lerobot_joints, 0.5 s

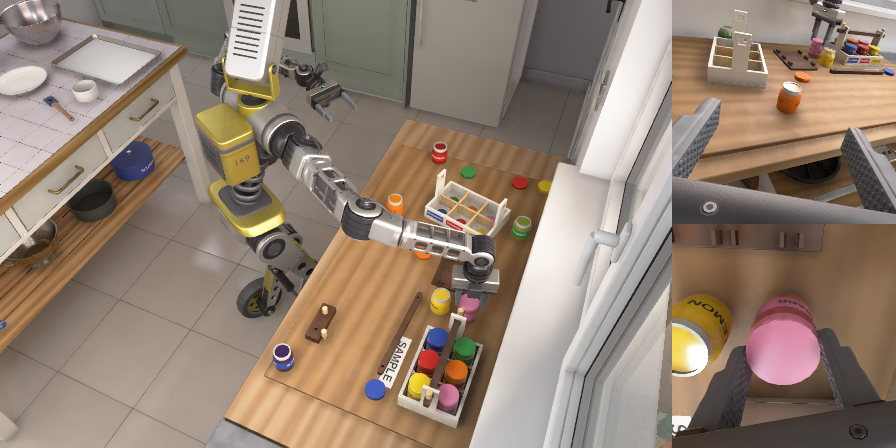R joints 63 99 -81 56 -77 78 -89, 220 -728 81, 0 0 -100, 71 -71 0, 50. L joints 73 60 -91 128 -26 19 -83, 335 8 203, 3 -98 -17, -100 -4 0, 90. Torso joints 415. Base. Camera -511 -1259 1328, 36 57 -74, 82 -57 -4
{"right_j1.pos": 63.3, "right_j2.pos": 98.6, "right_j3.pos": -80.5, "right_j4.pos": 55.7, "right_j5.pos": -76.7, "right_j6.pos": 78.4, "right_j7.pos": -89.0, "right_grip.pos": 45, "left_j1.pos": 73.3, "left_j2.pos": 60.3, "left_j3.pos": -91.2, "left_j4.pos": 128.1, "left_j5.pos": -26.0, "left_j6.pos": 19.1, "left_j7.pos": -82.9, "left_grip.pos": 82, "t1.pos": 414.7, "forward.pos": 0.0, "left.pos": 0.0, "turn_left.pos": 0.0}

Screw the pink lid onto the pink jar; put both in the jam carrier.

{"right_j1.pos": 67.3, "right_j2.pos": 98.7, "right_j3.pos": -84.5, "right_j4.pos": 56.3, "right_j5.pos": -77.3, "right_j6.pos": 78.0, "right_j7.pos": -28.3, "right_grip.pos": 36, "left_j1.pos": 73.1, "left_j2.pos": 60.1, "left_j3.pos": -91.2, "left_j4.pos": 128.0, "left_j5.pos": -26.1, "left_j6.pos": 19.0, "left_j7.pos": -83.1, "left_grip.pos": 82, "t1.pos": 416.5, "forward.pos": -0.3, "left.pos": 0.0, "turn_left.pos": 0.0}
